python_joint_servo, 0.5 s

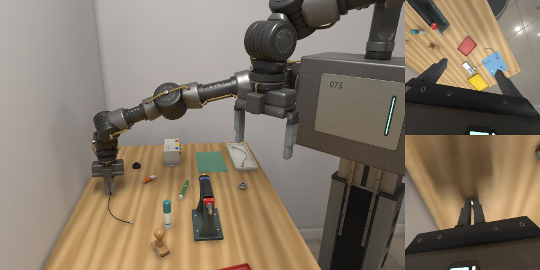R joints 76 51 -122 24 -59 33 20, 489 -713 15, 2 0 -100, -83 56 -2, 8. L joints 138 -12 -115 87 -55 49 -166, 453 -72 386, 0 0 -100, 0 100 0, 110. Torso joints 761. Base. Camera 964 261 635, -66 -66 -36, -71 71 0
right.servo_j([1.328, 0.882, -2.123, 0.428, -1.026, 0.580, 0.354])
right.gripper.move(0.008)
left.servo_j([2.413, -0.209, -2.004, 1.512, -0.962, 0.854, -2.904])
left.gripper.move(0.110)
torso.move(0.761)
base.move(0.000, 0.000, 0.000)

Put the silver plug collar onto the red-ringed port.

right.servo_j([1.341, 1.413, -1.599, 1.260, -1.123, 0.066, 0.353])
right.gripper.move(0.000)
left.servo_j([2.415, -0.209, -2.001, 1.514, -0.963, 0.854, -2.901])
